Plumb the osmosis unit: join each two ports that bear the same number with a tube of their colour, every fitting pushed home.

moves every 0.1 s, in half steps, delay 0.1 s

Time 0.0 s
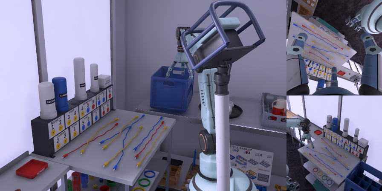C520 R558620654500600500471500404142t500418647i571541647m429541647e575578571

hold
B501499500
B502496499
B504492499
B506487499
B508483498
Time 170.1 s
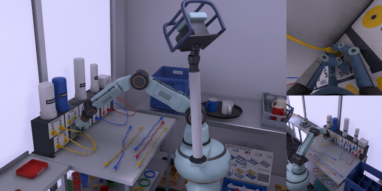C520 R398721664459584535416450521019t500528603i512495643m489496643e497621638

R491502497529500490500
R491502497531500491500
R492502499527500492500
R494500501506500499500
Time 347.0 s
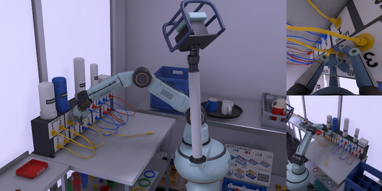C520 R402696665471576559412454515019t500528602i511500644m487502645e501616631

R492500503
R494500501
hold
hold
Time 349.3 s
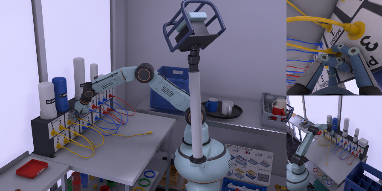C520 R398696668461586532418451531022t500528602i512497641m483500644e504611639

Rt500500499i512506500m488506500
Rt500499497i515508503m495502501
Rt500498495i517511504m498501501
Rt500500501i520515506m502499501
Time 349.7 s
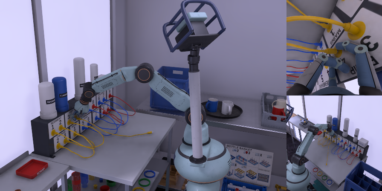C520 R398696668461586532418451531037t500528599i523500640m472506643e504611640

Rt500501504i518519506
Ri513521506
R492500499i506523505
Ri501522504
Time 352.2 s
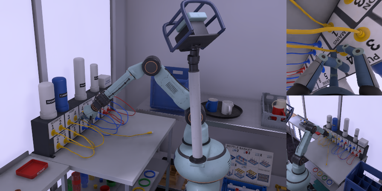C520 R406698666437570534430430515017t500528602i514506644m494501640e514601639

Rt500500499i485495491m513498491
Rt500500498m512498492
hold
hold
hold
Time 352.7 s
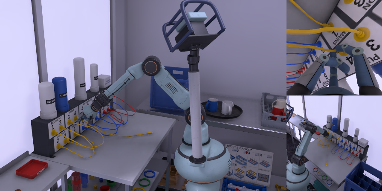C520 R406698666437570534430430515016t500528600i515505643m495500639e514601639

R497494505
R491488507
R485490510
R477494512
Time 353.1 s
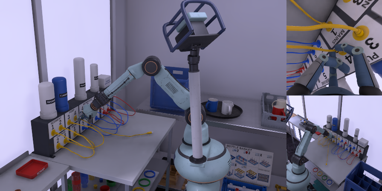C520 R405697667437570534430430515017t500528600i516500642m496496637e514601639

R472496512t500500502
R468498513t500499500i485504495m509505497
R466498515i488505497m510506497
R462498518
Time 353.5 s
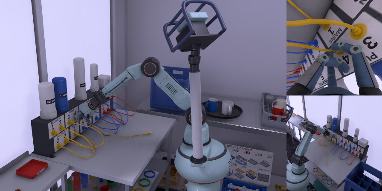C520 R401696667437570534430430515023t500528601i515490636m497488632e512603640

hold
R474502512m508510500
hold
hold
R489502508
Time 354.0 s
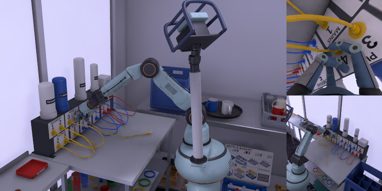C520 R400695668438571534430431515027t500527600i515485633m496485630e511604640

R505504503
R516506500
R522504497
R514502498t500500499i487505497m511503495
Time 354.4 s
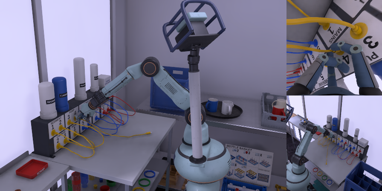C520 R402696668437570534430430515019t500527600i515492637m496491634e512602640

Ri487501495m512500493
R502500500i488501496m512500493
Ri488502496m512502493
Rt500501501i506504499m491504507
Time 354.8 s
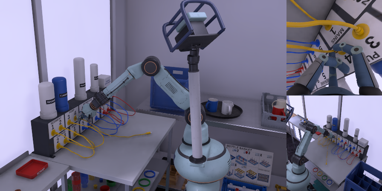C520 R404696667437570534430430515016t500527599i515496640m496496637e513601639

Rt500501502i506506499m487508507
Rt500501502i506507498m486508507
Rt500501502i508508501m488508504
Ri501506504m493507503
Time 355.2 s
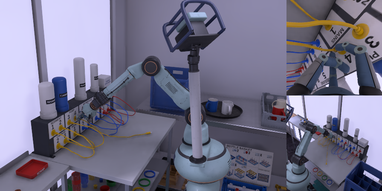C520 R404696667437570534430430515025t500528601i519502639m486502643e513601639

Rt500500499i494503503m499505503
Rt500499498i491501502m502503502
Ri494500502
Ri498501503
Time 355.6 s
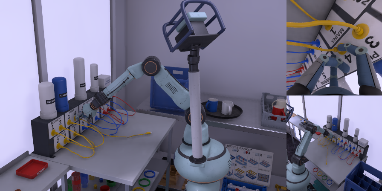C520 R404696667437570534430430515029t500528601i518507642m481509646e513601639

Ri497501503m501500500
R500500500t500500501i495501502
Ri495501502
Rt500501502i497502503
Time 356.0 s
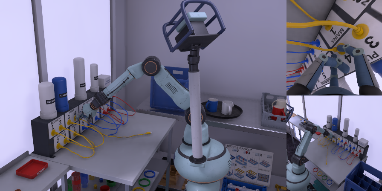C520 R404696667437570534430430515027t500528600i515508646m483509647e514601639

R500502500i500503503
R506508497i503504501
R509514493i506502498
R505510495i510501499
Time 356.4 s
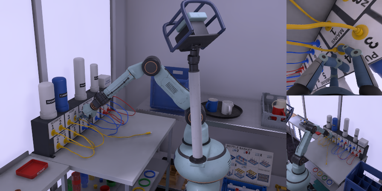C520 R405697666437570534430430515029t500529602i515512649m483509647e514601639

Ri505498498
R502500500i499498499
Ri495498499
Ri491497500m508496500
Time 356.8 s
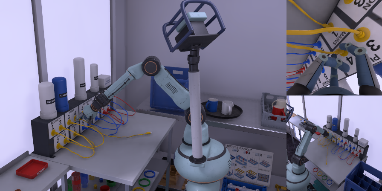C520 R406698666437570534430430515032t500529602i521511647m483509647e514601639

Ri484492492m516492491
Ri484491491m516492491
Ri485491490m516492490
Ri484494490m516494489
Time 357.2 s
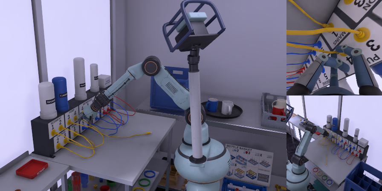C520 R406698666437570534430430515018t500529602i512505644m491504643e514601639

Ri483496490
Rm515496490
Rt500499499
hold
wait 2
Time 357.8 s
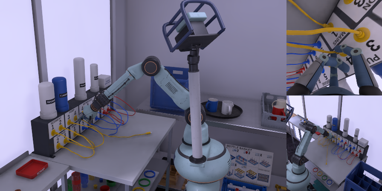C520 R405698666437570534430430515016t500528601i511503643m492502642e513601639

hold
hold
R496494501498502500500
R488488504
R483488507500500500500
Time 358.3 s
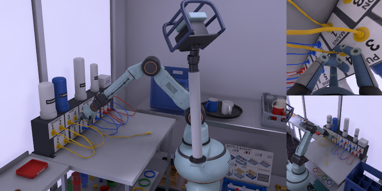C520 R405698666437570534430430516015t500528601i511501642m492500641e513601639

R477492510
R472496512t500500499i484503493m514502493
R468496513i489505497m513505495
R464496516i488506497m512505496
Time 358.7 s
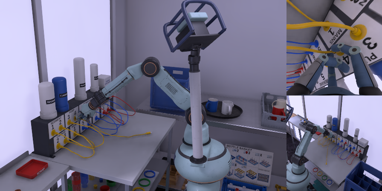C520 R402696667438571534430430516019t500528601i512492638m492491637e512602639

R462498516t500500501
R468500513
R475500508t500501502
hold
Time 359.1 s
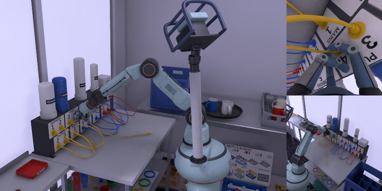C520 R399696668438571534430431516026t500528601i512485635m492485634e510604640

hold
hold
R490502503
R502504500
R512504496
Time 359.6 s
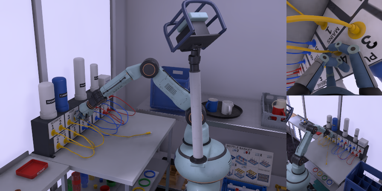C520 R400696668438571534430431516025t500529602i512486636m492487635e511604640

R517504493
R514502496i487506496m512504496
Ri486501493m512500494
Ri486498492m512499493
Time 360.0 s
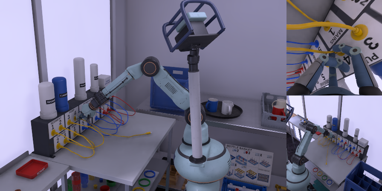C520 R403697667437570534430430516016t500529602i512498641m492498640e513602639

Ri486499493m512500494
Rt500499499i486501494m511501495
Rt500499497i506504500m493504502
Rt500499498i508504499m492504499
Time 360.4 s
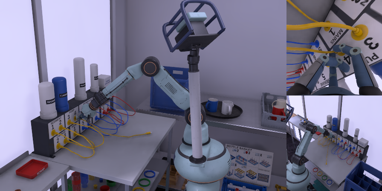C520 R403697667437570534430430516016t500528602i512498641m492499641e513602639

hold
Ri509505500m491505500
Rt500500501i503506504m494507505
Ri498505504m499505504
